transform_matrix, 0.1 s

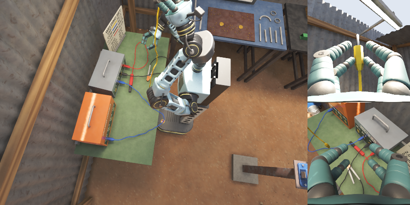R 387 -206 1156, 51 61 -60, 77 -64 0, 40, tips 19 -28 131, 19 28 131, -19 28 131, -19 -28 131. L 296 64 1849, 57 -42 71, -60 -80 0, 27, tips 19 21 131, 19 -21 131, -19 -14 129, -19 17 131. Base. Camera 278 550 2204, 0 -31 -95, -99 -14 5
right matrix: 0.387 0.768 0.511 0.387 0.460 -0.641 0.614 -0.206 0.799 -0.003 -0.601 1.156; gripper: 0.040; thumb: 0.019 -0.028 0.131; index: 0.019 0.028 0.131; middle: -0.019 0.028 0.131; ring: -0.019 -0.028 0.131
left matrix: -0.566 -0.598 0.567 0.296 0.421 -0.801 -0.425 0.064 0.708 -0.002 0.706 1.849; gripper: 0.027; thumb: 0.019 0.021 0.131; index: 0.019 -0.021 0.131; middle: -0.019 -0.014 0.129; ring: -0.019 0.017 0.131
base: 0.000 0.000 0.000

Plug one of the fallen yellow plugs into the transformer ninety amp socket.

left matrix: -0.567 -0.598 0.567 0.296 0.422 -0.801 -0.424 0.064 0.708 -0.001 0.706 1.849; middle: -0.019 0.008 0.118; ring: -0.019 -0.006 0.120
